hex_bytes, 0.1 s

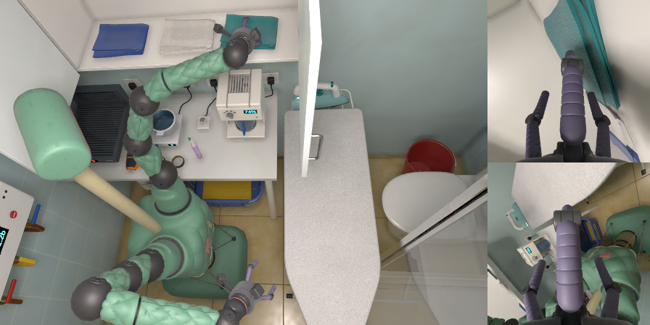R -93 1169 142, 33 74 58, 6 60 -80, 102. L -96 892 957, 11 47 88, -6 88 -47, 80. Camera 2297, -11 89 43, 99 12 0

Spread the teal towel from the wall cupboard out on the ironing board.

8017FC8048008008000017F07D48637FE7D77F3385
